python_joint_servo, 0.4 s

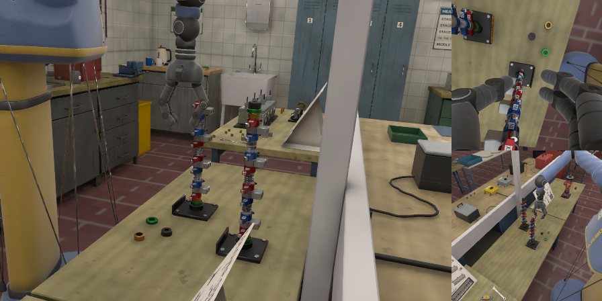R joints 106 66 -125 127 -70 -7 -22, 543 -413 352, -1 0 -100, -98 19 1, 41, tips 0 -33 176, 15 31 178, -15 31 178. Torso joints 909. Base. Camera 649 -1614 602, 2 96 -28, 100 -1 6
arm.servo_j([1.853, 1.159, -2.186, 2.216, -1.222, -0.118, -0.382])
arm.gripper.move(0.041)
arm.move_thumb(0.000, -0.033, 0.176)
arm.move_index(0.015, 0.031, 0.178)
arm.move_middle(-0.015, 0.031, 0.178)
torso.move(0.909)
base.move(0.000, 0.000, 0.000)

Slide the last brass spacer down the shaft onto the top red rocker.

arm.servo_j([1.682, 1.210, -2.259, 2.154, -1.051, -0.279, -0.525])
arm.gripper.move(0.040)
arm.move_thumb(0.000, -0.031, 0.176)
arm.move_index(0.015, 0.030, 0.178)
arm.move_middle(-0.015, 0.030, 0.178)
torso.move(0.908)
